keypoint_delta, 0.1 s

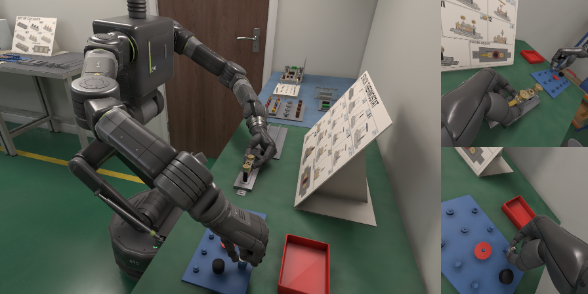R 50 456 367, 0 100 0, 100 0 3, 5, tips 15 32 124, 16 60 126, 6 44 71, -10 40 62, -21 39 56. L 98 457 699, -55 47 -69, -78 0 62, 5, tips 15 -32 124, 16 -61 125, 7 -44 65, -10 -43 57, -21 -41 52. Base. Camera 491, 1 50 87, 100 -1 0

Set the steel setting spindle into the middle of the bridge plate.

R500492499506500500495500500t500507498i501492498m500500498r500500498l500500499 L501500501503500496495500503t500492498i501506498m500500500r500500500l500500500 B500500500
